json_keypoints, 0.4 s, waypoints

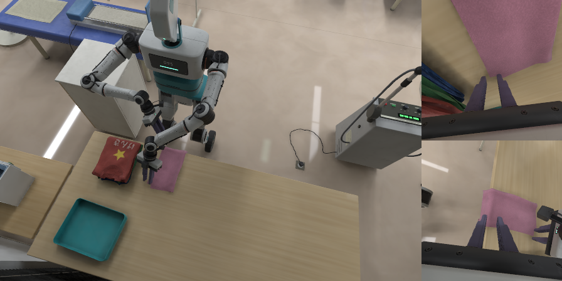R 401 23 875, 32 46 -83, 93 2 37, 25. L 651 13 809, 47 -7 -88, 24 97 5, 26. Base. Camera 960 430 2100, -44 -10 -89, -27 96 2
{"right": {"points": [363.1, -32.5, 974.4, 380.5, 22.5, 866.8, 422.2, 23.6, 883.6]}, "left": {"points": [594.5, 21.4, 914.9, 656.1, 35.6, 810.3, 645.1, -9.4, 808.0]}, "base": [0.0, 0.0, 0.000]}

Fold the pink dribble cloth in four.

{"right": {"points": [363.1, -32.4, 974.5, 380.5, 22.5, 866.9, 422.2, 23.7, 883.6]}, "left": {"points": [592.1, 23.1, 902.4, 653.3, 35.4, 797.7, 643.2, -5.7, 795.6]}}
